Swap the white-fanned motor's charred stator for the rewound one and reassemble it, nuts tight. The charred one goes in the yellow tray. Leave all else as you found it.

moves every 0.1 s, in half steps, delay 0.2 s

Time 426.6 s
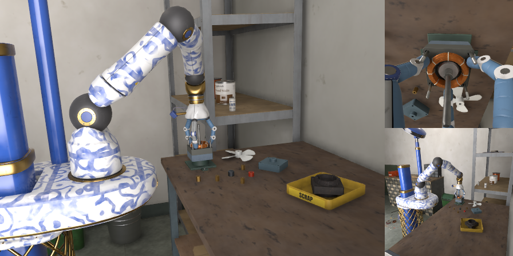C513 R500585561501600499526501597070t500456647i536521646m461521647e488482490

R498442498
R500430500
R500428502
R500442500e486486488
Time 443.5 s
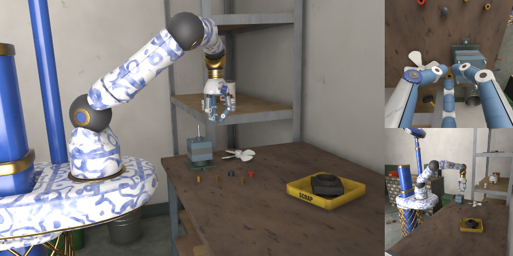C513 R515560553500600500402500519008t500489646i510506646m489506646e494488474

R487556506500488500500e518524505
R496554501
R500542500
R500524500
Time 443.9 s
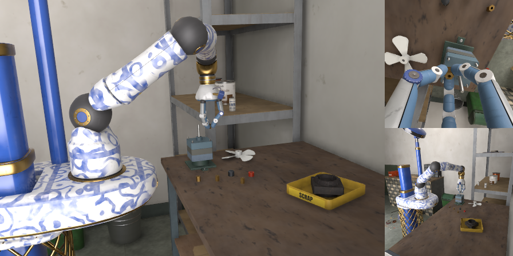C513 R511570554500600500400500505008t500489646i510506646m489506646e497492475

R500510500
hold
hold
R500508500
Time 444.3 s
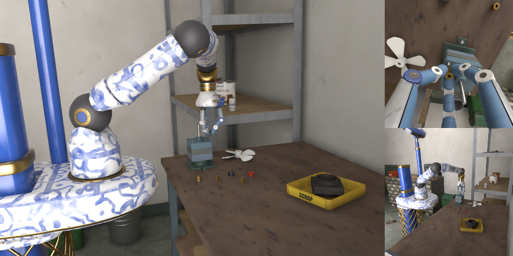C513 R511573555500600500400500506008t500489646i510506646m489506646e498493476

R502516500
R502518500
R502516500
R500514500
R500512500
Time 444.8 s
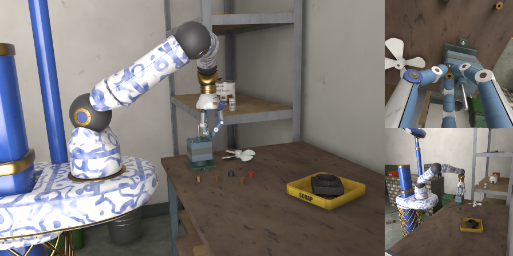C513 R511576555500600500400500506008t500489646i510506646m489506646e499495476

hold
hold
R500500500505538511500
R502500498509576522500e503506480
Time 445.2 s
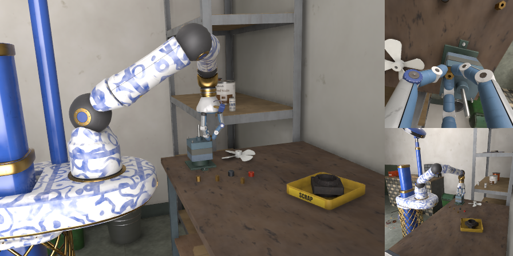C513 R511578555500600500400500506008t500489646i511506646m489506646e499495476

R503500496506594525500
R503498496502594529500i487494493m512491493
R502498498500594530500e502506484
R502498498495594532500
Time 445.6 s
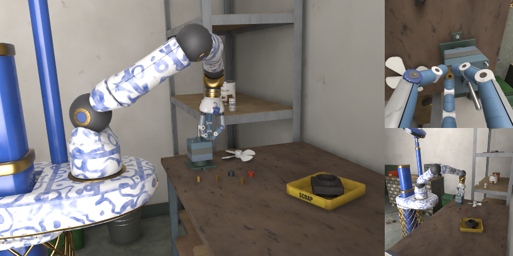C513 R511578554487599507418486555008t500489646i511506646m489507646e499495473

R500498500486602526500
R500498502477612521500
R498498502471616518500e476462523
R500498502471616518500
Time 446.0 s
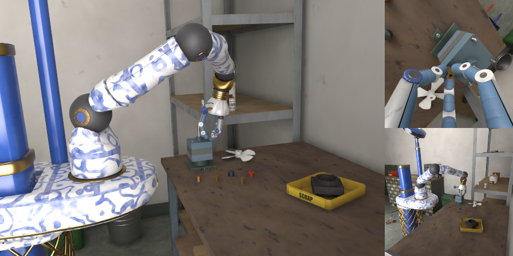C513 R511578554475596515479480596008t500489646i512506647m490506646e497492473

R500498502471616518500
R500498500469618518500
R500500500469616518500i485495492m511492493e476472529
R500500502469616518500
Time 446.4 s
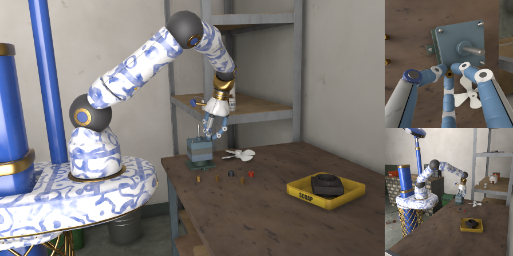C513 R511578554475596515561503579008t500488647i512505647m490506646e491484479

R500498500471618518500
R500498500469618518500
R500500500469616518500
R500500500469616518500e478484527
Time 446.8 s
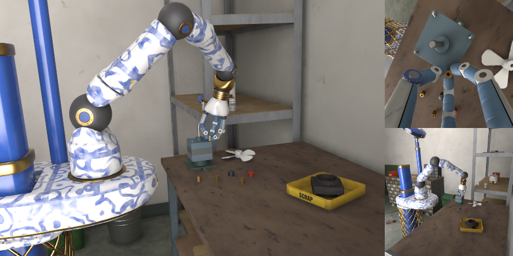C513 R511578554475596515597525504008t500488647i511505646m490506646e486479486

R500498500469618518500i488496493m511492493
R500500498469618518500t500513493i488495494
R500500498469616518500
R500500498469616518500
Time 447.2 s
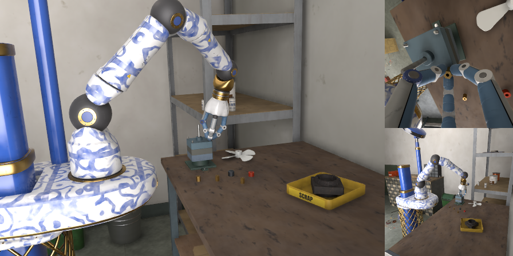C513 R511578554475596515560528425008t500488647i510505645m489506646e481476492

R500500498469616518500e483492522
R498500498471610516500t500512493i490496495
R498500498482570512500
hold
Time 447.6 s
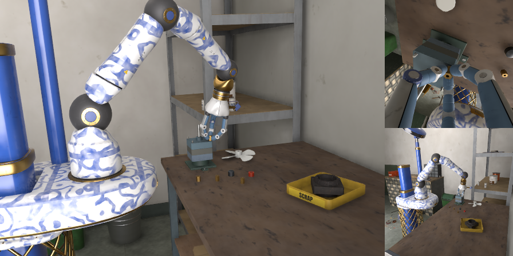C513 R512578554475596515480510403008t500488647i510505645m488506647e477474497

hold
hold
Rt500506497i495498498m507495496
R500500500500496500500t500500501i499500500m500500501
Rt500499500i501500500m499501500
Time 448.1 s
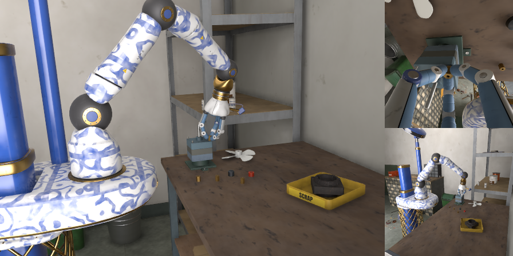C513 R512578554475596515459504409008t500488646i510505645m488506647e476474498

R498500500502490498500t500499500i501501500m499501500
R498500500513452494500t500498499i502501500m499501499
R500500500524410487500t500497499i502501499m498501499
R500500500529388482500t500496499i504502499m497502499e520510473
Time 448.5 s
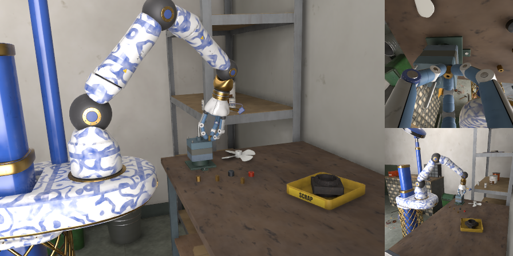C513 R511578554475596515474508404013t500486647i512507646m487507647e477474497

R500500500531384482500
R500498500531384482500i502501500m498501500
R502498500531382482500i501501501
R500500500531382482500t500499501i501501502e527516469
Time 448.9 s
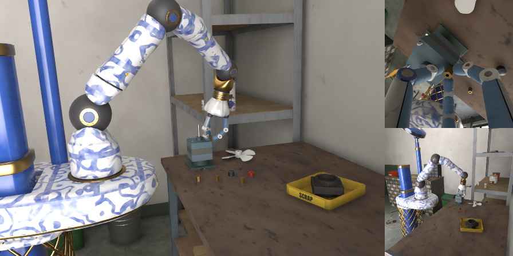C513 R511578554475596515554527420020t500482646i515508645m484509646e481476492

R500500500531384482500m500501500
R500500500531384482500
R498500502531384484500e527524469
R500500500529384484500
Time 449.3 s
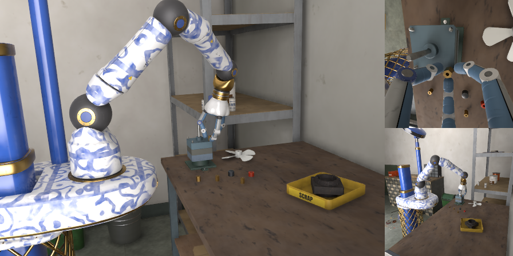C513 R511578554475596515597526496021t500481647i516509647m484509646e486479485

R500500500531384482500e529530468
R498498500531382482500
R500500500531384482500
R500500500529384482500e531538470
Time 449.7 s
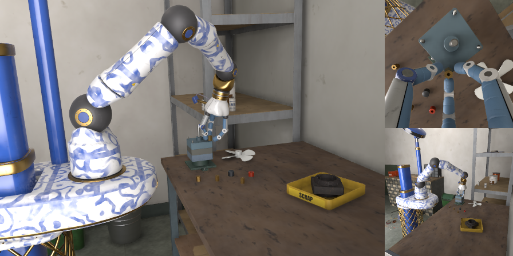C513 R511578554475596515566505575022t500481647i516509647m484510646e492485479

R500500500529384482500
R500500498529382484500
R498500498531382484500
R500500500531384484500e526546475
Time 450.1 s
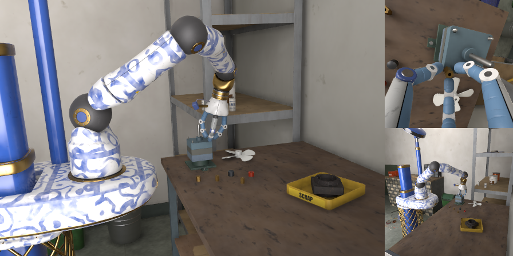C513 R511578554475596515487481597022t500481647i516509647m484510646e498493473

R500500500531384482500
R500500500531384482500
R498500500529382482500e520550485
R500500500529384482500
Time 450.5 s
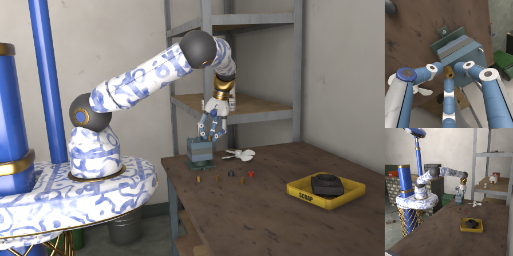C513 R511578554475596515417470547022t500481647i516509647m484510646e503502468

R502500500531384482500
R500500500531382482500e515546492
R498500500529382482500
R500500500529382482500
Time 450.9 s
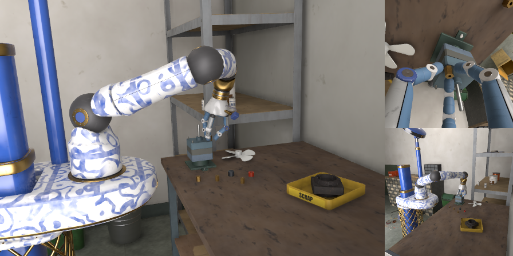C513 R511578554475596515409482462022t500481647i516509647m484510646e506513466

R500500500529390484500e512546498
R500500500518430490500
R500500500507474497500
hold
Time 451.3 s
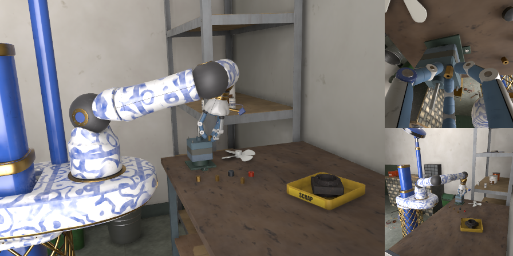C513 R512578554475596515457503410022t500481647i516509647m484510646e509521465

hold
R500500500500502500500t500503500i498498500m502499500
Rt500505500i496497500m504498500
R500500500500502500500t500505500i496497500
R500500500498510502500t500505500i495498500m504497500
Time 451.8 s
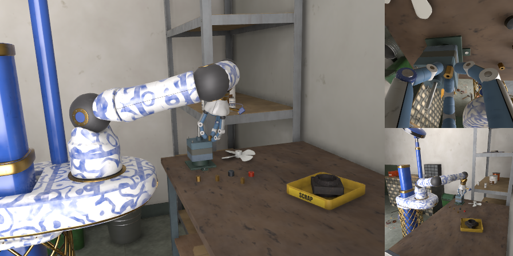C513 R511578554475596515458504409020t500482647i515509647m484509646e509521465

R498500500487548508500t500505500i495498500m504497500
R498500500476590513500t500505500i495497500m500499500
R498500500471612516500t500503498i496498498m503498498e489458505
R498500498471616518500t500507496i491495494m509495495
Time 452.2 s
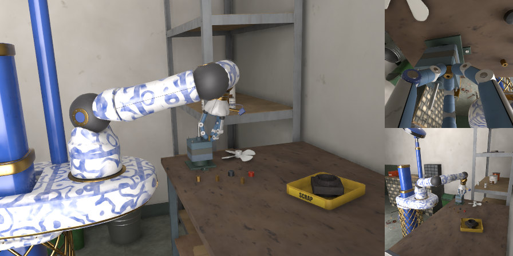C513 R511578554475596515438496422011t500487647i511506647m488507647e508517466

R498500500469618518500t500511493i486493490m514492491e487460506
R500498500469618518500m514492492
R500498500469618518500i487493492m513492492
R498498500469618518500
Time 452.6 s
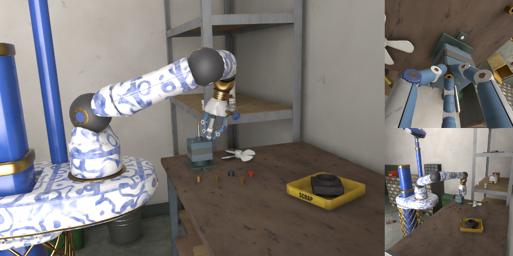C513 R511578554475596515403475497008t500488646i510505646m489507646e505508467

R498498500471616518500e480456515
R498498500471616518500
R498496500469616518500i486493491m510491493e479458521
R500498502469618518500
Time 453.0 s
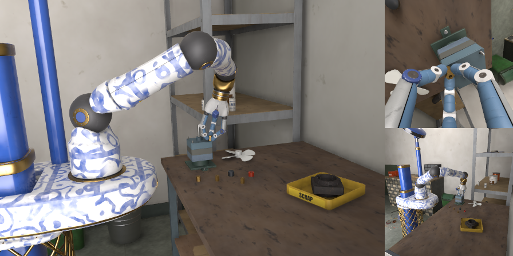C513 R511578554475596515440472575008t500488646i511505647m490507645e500498470

R500498502469618518500
R500498500469616518500i485494491m509492495
R500498500469616518500e474466525
R500498500471616518500
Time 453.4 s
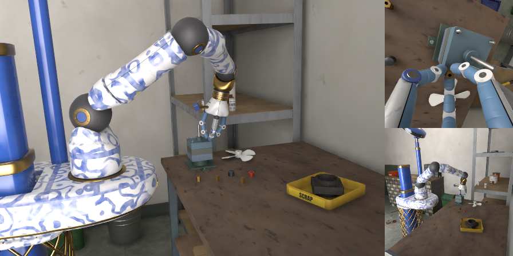C513 R511578554475596515522491597008t500488646i511505646m490506645e495488476

R500498500471616518500
R500498500469616518500
R500500500469616518500e476476529
R500500500469618518500
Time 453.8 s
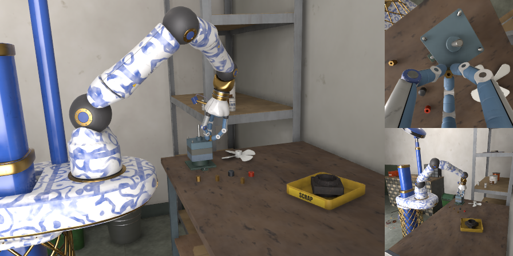C513 R511578554475596515587516547008t500488646i511505646m490506645e489482482

R500500500469616518500
R500500500469616518500
R500498498469616518500t500512494i487496493m509493495e478484525
R500500498469616518500
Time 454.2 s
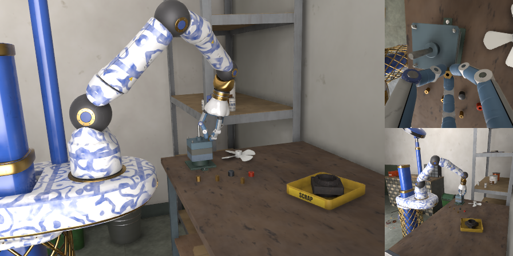C513 R511578554475596515588529461008t500487647i510504645m489506645e484477489

R500500498469616518500
R498500498471610516500
R498500500482570510500i489495495m512493494
hold
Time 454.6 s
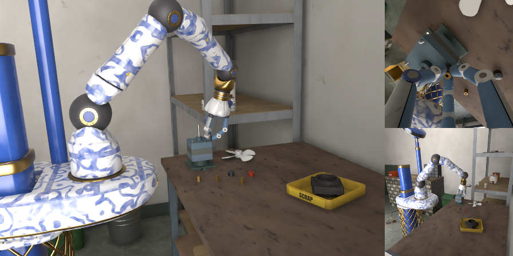C513 R512578554475596515523521405008t500488647i509505645m488506646e479475495

Rm512492493
hold
Rt500509496i492496496m509493495
Rt500503499i497498499m503498499
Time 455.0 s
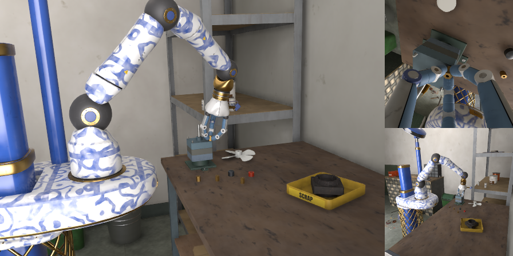C513 R512578554475596515503516401008t500488647i509505645m488506647e478474495

R498500500500498500500t500499500i501500500m500501500
Rt500499500i501501500m499501500
R498500500502490500500t500498500i501501500m498501500
R500500500513454494500t500498500i501501500m498501500
R500500500524412487500t500495500i504502500m496502500e520510475
R500500500529392484500i505503500
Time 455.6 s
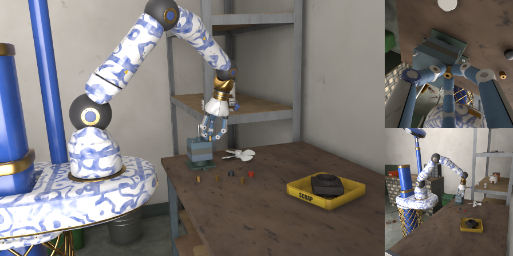C513 R511578554475596515510518402013t500485647i511506646m487507647e479475495

R500500500529388482500i506503500
R500500500529386482500i503502501e523516469
R500500500529386482500
R502498500531386484500i500500501
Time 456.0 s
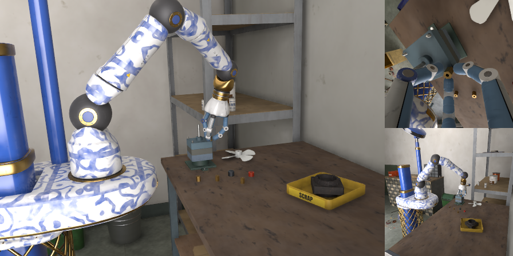C513 R511578554475596515577529443022t500481647i516510646m483509647e484477489

R498500500531386484500
R500500500529386484500e529526468
R500500500529386484500
R500500500529388484500
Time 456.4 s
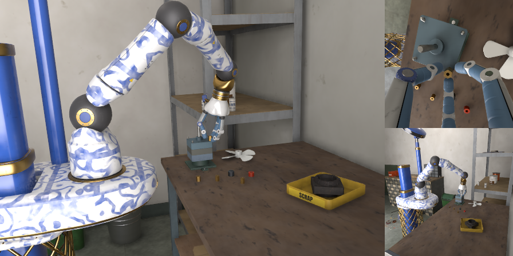C513 R511578554475596515595521525023t500481647i517510647m483509647e489482482

R498500500531388482500
R498500500531386484500e529536468
R500500500529386484500
R500500500529386484500
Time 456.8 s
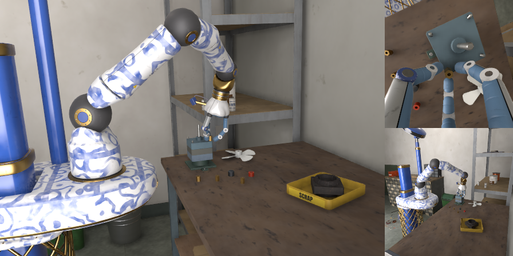C513 R511578554475596515545498589023t500481647i517510647m483509647e495488476

R498500500529386482500e526544473
R500500498529388482500
R502500498529388484500
R500500500529386484500
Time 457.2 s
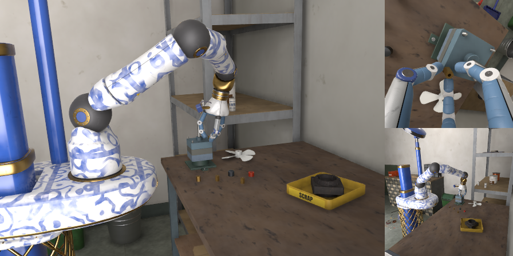C513 R511578554475596515464477590023t500481647i517510647m483509647e500497470

R500500500529386484500e521548483
R500500500529386484500
R500500500531386484500
R500500500531386484500e516546488
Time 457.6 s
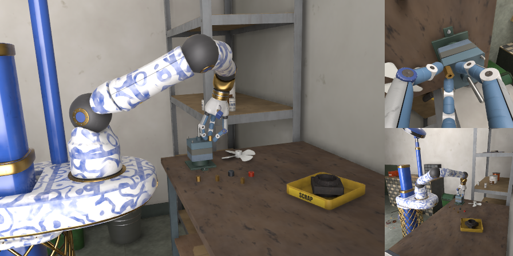C513 R511578554475596515408472528023t500481647i517510647m483509647e504507467

R500500500529394484500
R500500500518434488500
R498500500507476495500
R498500500500496500500
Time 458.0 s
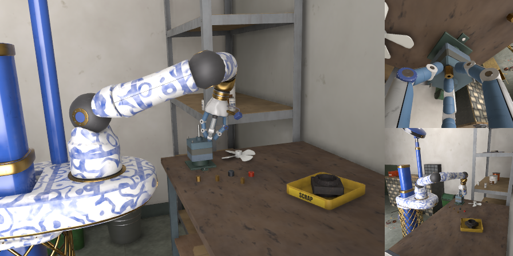C513 R511578554475596515414485450023t500481647i517510647m483509647e507515465

hold
hold
R500500500500502500500t500504500i497498500m504498500
Rt500506500i495497500m506497500
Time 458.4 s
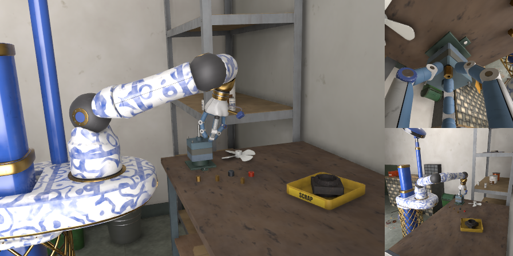C513 R511578554475596515417486446023t500481647i517510647m483509647e507515466

R500500500500502500500t500506500
R500498500498510502500t500506499i495497499m506497499
R500498500487548506500t500506499i495497499m502499499e496486501
R500500500476590513500t500501499i495497500
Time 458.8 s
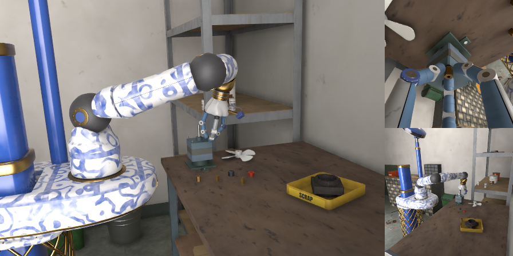C513 R511578554475596515416486448013t500486647i513508647m487507648e507514466

R498500500471612516500t500503499i498499499m505497498
R498500500471618518500t500507496i493496495m510493494e482454510
R500500500469616518500t500511495i488494492m514491492
R500498500469616518500t500513493i486493491m515491491
